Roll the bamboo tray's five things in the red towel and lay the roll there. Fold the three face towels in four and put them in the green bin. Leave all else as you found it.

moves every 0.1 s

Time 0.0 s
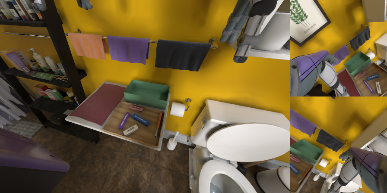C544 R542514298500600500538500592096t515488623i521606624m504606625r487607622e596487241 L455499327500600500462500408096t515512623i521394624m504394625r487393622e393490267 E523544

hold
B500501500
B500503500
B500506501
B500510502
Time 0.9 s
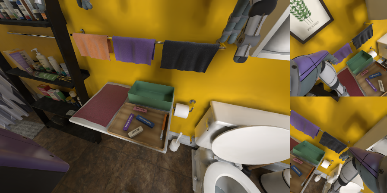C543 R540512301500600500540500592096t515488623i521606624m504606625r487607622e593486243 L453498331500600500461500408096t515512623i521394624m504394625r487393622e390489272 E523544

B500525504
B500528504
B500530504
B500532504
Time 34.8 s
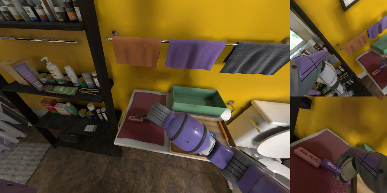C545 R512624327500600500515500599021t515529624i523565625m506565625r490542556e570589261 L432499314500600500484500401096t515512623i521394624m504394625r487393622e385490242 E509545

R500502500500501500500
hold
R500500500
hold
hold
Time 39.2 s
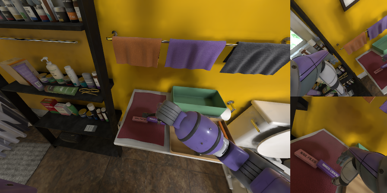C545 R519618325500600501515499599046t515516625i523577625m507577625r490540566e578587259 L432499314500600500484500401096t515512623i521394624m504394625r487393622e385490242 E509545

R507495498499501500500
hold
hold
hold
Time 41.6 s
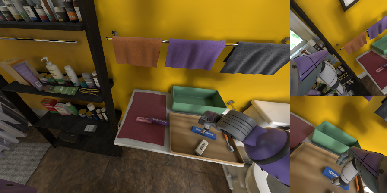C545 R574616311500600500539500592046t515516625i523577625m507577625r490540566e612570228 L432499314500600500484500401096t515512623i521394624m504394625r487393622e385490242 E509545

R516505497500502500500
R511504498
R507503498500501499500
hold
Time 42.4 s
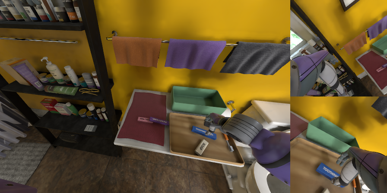C545 R580619309500600500541500591046t515516625i523577625m507577625r490540566e614568225 L432499314500600500484500401096t515512623i521394624m504394625r487393622e385490242 E509545

hold
hold
hold
hold
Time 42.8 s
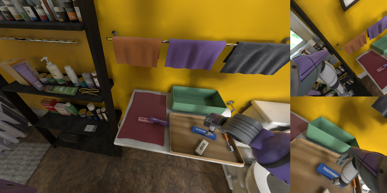C545 R580619309500600500541500591046t515516625i523577625m507577625r490540566e614568225 L432499314500600500484500401096t515512623i521394624m504394625r487393622e385490242 E509545

Rt500501500i500499500m500499500
R498499501
R494498502500499501500
R488496503
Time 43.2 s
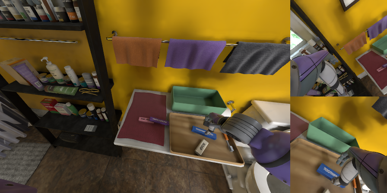C545 R579618310500600500541500591045t515517625i523576625m507577625r490540566e614568225 L432499314500600500484500401096t515512623i521394624m504394625r487393622e385490242 E509545

R483494504501498501500
R478493506501497502500
R472492507501497502500
R467493509501496503500
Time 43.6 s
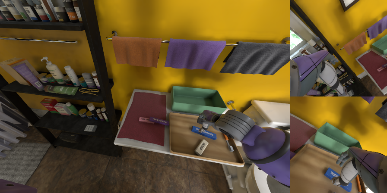C545 R572615307498600501539500592044t515517625i523576625m507577625r490540566e610572225 L432499311500600500483500401096t515512623i521394624m504394625r487393622e385489239 E509545

R465494511501496503500
R463497511501496503500e483513522
R461498512502495504500
R460499513502495504500
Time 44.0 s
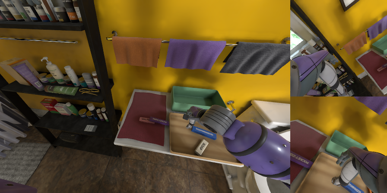C545 R554614317493600503532500595044t515517625i523576625m507577625r490540566e603578239 L432499314500600500484500401096t515512623i521394624m504394625r487393622e385490242 E509545

R459500513501495504500
R459501513501495504500
R461501513501495504500
R465503511501496504500
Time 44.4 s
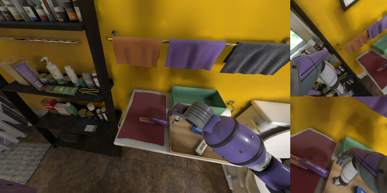C545 R536614322487599503524500597044t515517625i523576625m507577625r490540566e592584248 L432499314500600500484500401096t515512623i521394624m504394625r487393622e385490242 E509545

R469506509501497503500e482506513
R475508507501498502500
R480510505501498502500
R486511503
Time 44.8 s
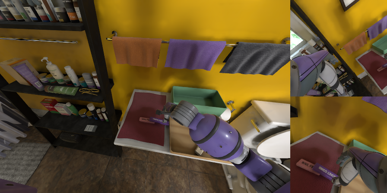C545 R526617322483599504522500598044t515517625i523576625m507577625r490540566e586586248 L432499311500600500483500401096t515512623i521394624m504394625r487393622e385489239 E509545

R491509502
R494506501500500500500
R496504501
hold
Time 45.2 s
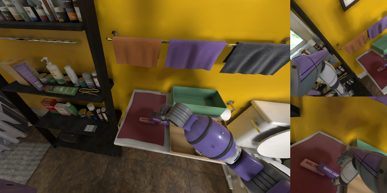C545 R523620322483598504521500598044t515517625i523576625m507577625r490540566e583588248 L432499311500600500483500401096t515512623i521394624m504394625r487393622e385489239 E509545

R500501500
hold
hold
R500502500
R499504500
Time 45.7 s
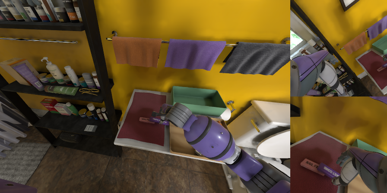C545 R523620322483598504521500598044t515517625i523576625m507577625r490540566e583588248 L432499311500600500483500401096t515512623i521394624m504394625r487393622e385489239 E509545

R499507500
R498509500
R498510499
R498510499
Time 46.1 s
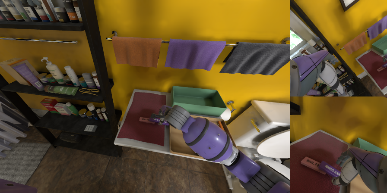C545 R522624322483598504521500598044t515517625i523576625m507577625r490540566e582589247 L432499311500600500483500401096t515512623i521394624m504394625r487393622e385489239 E509545

R499508500
R499505501
R499502500
hold
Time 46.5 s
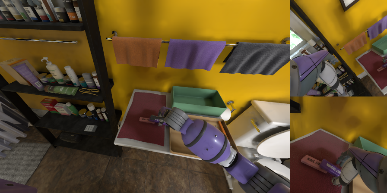C545 R522626322483598504521500598044t515517625i523576625m507577625r490540566e582590246 L432499311500600500483500401096t515512623i521394624m504394625r487393622e385489239 E509545

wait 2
Rt500505500i500495500m500495500
hold
Rt500505500i500495500m500495500
Rt500505500i500495500m500495500
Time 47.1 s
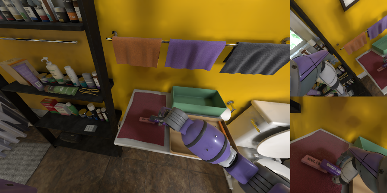C545 R522626322483598504521500598036t515521625i523572625m507572625r490540566e582590246 L432499311500600500483500401096t515512623i521394624m504394625r487393622e385489239 E509545

Rt500504500i500495500m500495500
Rt500505500i500495500m500495500
Rt500505500i500495500m500495500
Rt500505500i500495500m500495500
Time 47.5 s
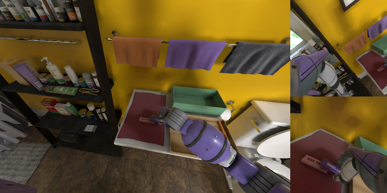C545 R522626322483598504521500598024t515526625i523565625m507566626r490540566e582590246 L432499311500600500483500401096t515512623i521394624m504394625r487393622e385489239 E509545

Rt500501500i500499500m500499500
Rt500506498i500499499m500498498
Rt501511497i500497499m500496498r500500497
Rt501513496i499495498m499494497
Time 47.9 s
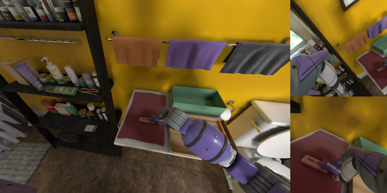C545 R522626322483598504521500598023t515528624i524565625m507565625r490540565e582590246 L432499311500600500483500401096t515512623i521394624m504394625r487393622e385489239 E509545

Rm499494498r500500497
Ri499494498r500500497
hold
Rr500500497
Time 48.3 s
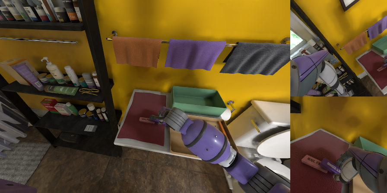C545 R522626322483598504521500598022t516528624i524565625m506565625r490540561e582590246 L432499311500600500483500401096t515512623i521394624m504394625r487393622e385489239 E509545

hold
R500499500m500494498r500501497
R500497500
R499493501500500499500
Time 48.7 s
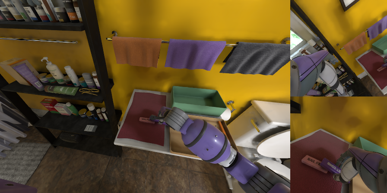C545 R522625322483598504521500598022t516528624i524565625m506565625r490541558e582590246 L432499311500600500483500401096t515512623i521394624m504394625r487393622e385489239 E509545

R497490501500499498500r500501499
R493488501499499497500
R487487502499499497500
R478489503499499497500t500511497r500501499e482497519
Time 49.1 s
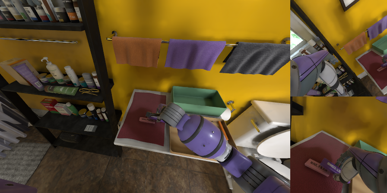C545 R518620323487599503520500598022t516528624i524565625m506565625r490542557e579589250 L432499311500600500483500401096t515512623i521394624m504394625r487393622e385489239 E509545

R471493504499499496500e476498521
R464495505499499495500e468499522
R461497506499499495500e463499520
R460498506500499496500e462497518
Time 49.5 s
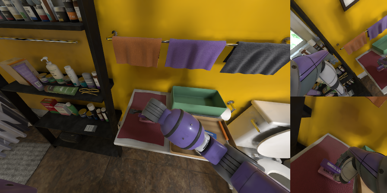C545 R504619329492600501518500598022t515528624i524565625m506565625r490543556e566588264 L432499314500600500484500401096t515512623i521394624m504394625r487393622e385490242 E509545

R459499506500499496500e461495517
R460499506500499496500e462494515
R463501505499499497500e464493512
R467504504499499498500e470492510
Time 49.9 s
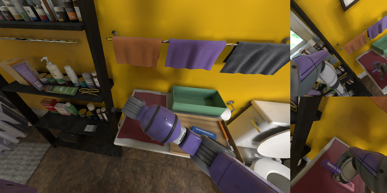C545 R486619331499600500516501599022t515528624i524565625m506565625r490543556e550586270 L432499314500600500484500401096t515512623i521394624m504394625r487393622e385490242 E509545

R471507504500499498500e476489510
R478509504e484489510
R483509503e489489510
R488508502e494491508
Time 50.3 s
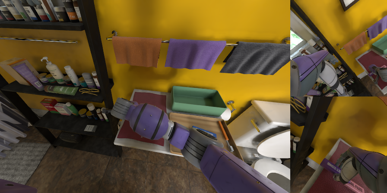C545 R478623333500600500516500599022t515528624i524565625m506565625r490543556e542581274 L432499314500600500484500401096t515512623i521394624m504394625r487393622e385490242 E509545

R493505501e497492506
R496503500e498495503
R498501500e499498501
Re500500501
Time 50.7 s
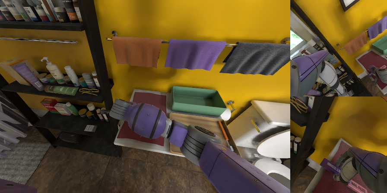C545 R477624329500600500516500599022t515528624i524565625m506565625r490543556e541579272 L432499311500600500483500401096t515512623i521394624m504394625r487393622e385489239 E509545

hold
hold
R500500500
R499502500e501496503
R499504500e501494504
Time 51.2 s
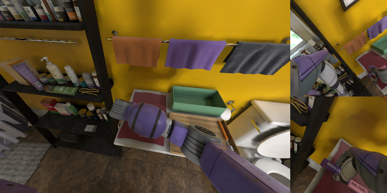C545 R476624333500600500516500599022t515528624i524565625m506565625r490543556e541579276 L432499314500600500484500401096t515512623i521394624m504394625r487393622e385490242 E509545

R500506501e501495504
R501506501e501497503
R502506500e503497503
R504504499e505496503
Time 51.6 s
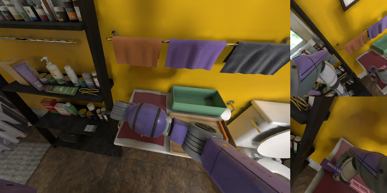C545 R476627333500600500516500599022t515528624i524565625m506565625r490543556e542577278 L432499314500600500484500401096t515512623i521394624m504394625r487393622e385490242 E509545

R506504499e508496503
R508502499e510496503
R510501498e511496503
R510499499e511497502
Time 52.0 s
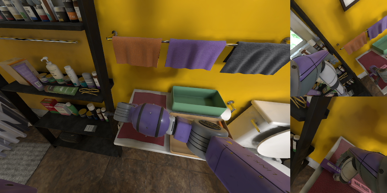C545 R478628333500600500516500599022t515528624i524565625m506565625r490543556e546575279 L432499314500600500484500401096t515512623i521394624m504394625r487393622e385490242 E509545

R510500498
R510500498
R510500498
R509500499
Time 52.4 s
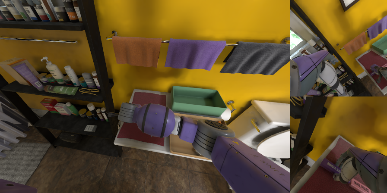C545 R483628332500600500516500599022t515528624i524565625m506565625r490543556e550575279 L432499314500600500484500401096t515512623i521394624m504394625r487393622e385490242 E509545

R509501499
R507501499
R505501499
R503500499
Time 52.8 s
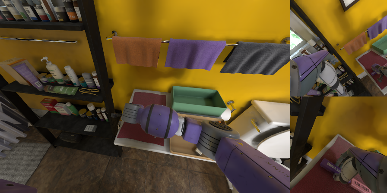C545 R486628331500600500516500599022t515528624i524565625m506565625r490543556e553576278 L432499314500600500484500401096t515512623i521394624m504394625r487393622e385490242 E509545

R502500500
hold
hold
hold
R501500500
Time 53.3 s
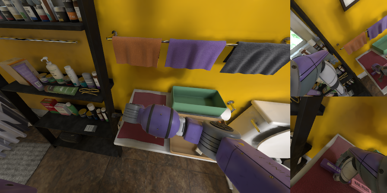C545 R487628331500600500516500599022t515528624i524565625m506565625r490543556e553576278 L432499314500600500484500401096t515512623i521394624m504394625r487393622e385490242 E509545

hold
R501500500
R501500499
hold
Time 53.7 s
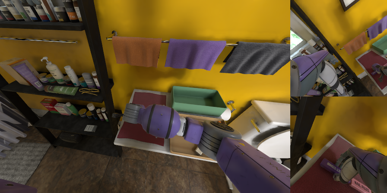C545 R487628331500600500516500599022t515528624i524565625m506565625r490543556e554576278 L432499314500600500484500401096t515512623i521394624m504394625r487393622e385490242 E509545

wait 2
Rt500505499i500497499m500497499
Rt499500500i500499500m500499500
Rt500499500i500501500m500501500
Rt500499500i500502500m500502500
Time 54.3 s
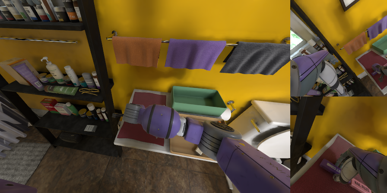C545 R487628331500600500516500599024t515526624i524565625m506566625r490543556e554576278 L432499314500600500484500401096t515512623i521394624m504394625r487393622e385490242 E509545

Rt500499500i500503500m500503500
Rt500498500i500503500m500503500
Rt500495500i500506500m500506500r500499504
Rr500499505
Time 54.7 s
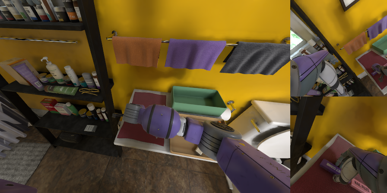C545 R487628331500600500516500599031t515524624i524569625m506570625r490542557e554576278 L432499314500600500484500401096t515512623i521394624m504394625r487393622e385490242 E509545

Rr500499505
Rt500498500r500499505
Ri500501500r500499505
hold
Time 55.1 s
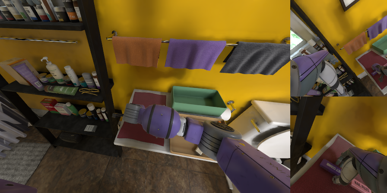C545 R487628331500600500516500599037t515521624i524573625m506573625r490541563e554576278 L432499314500600500484500401096t515512623i521394624m504394625r487393622e385490242 E509545

hold
hold
R500498500t500498500i500502500m500502500
R500495500
R501489500
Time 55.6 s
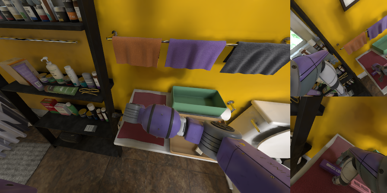C545 R487627331500600500516500599041t515519624i524575625m506575625r490541566e554576278 L432499314500600500484500401096t515512623i521394624m504394625r487393622e385490242 E509545

R503485499
R508483498500501500500e509492504
R514483496500502500500
R518484494500502500500
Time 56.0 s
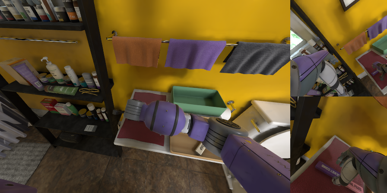C545 R490620330500600500517500599042t515519624i524575625m506575625r490541566e558573279 L432499314500600500484500401096t515512623i521394624m504394625r487393622e385490242 E509545

R521486493500502500500
R517490495
R511494497500501500500
R505497499
